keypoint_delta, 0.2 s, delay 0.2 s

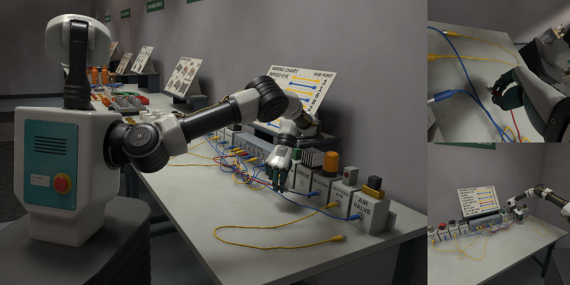R 237 457 1008, -1 100 1, -50 1 -87, 9, tips 15 33 124, 24 58 126, 6 57 125, -10 42 56, -22 42 51. Base. Camera 522, 1 29 96, 100 -3 0

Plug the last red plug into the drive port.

R508498524485500492514499502t503522492i498490496m499491495r500500500l500500500 B500500500
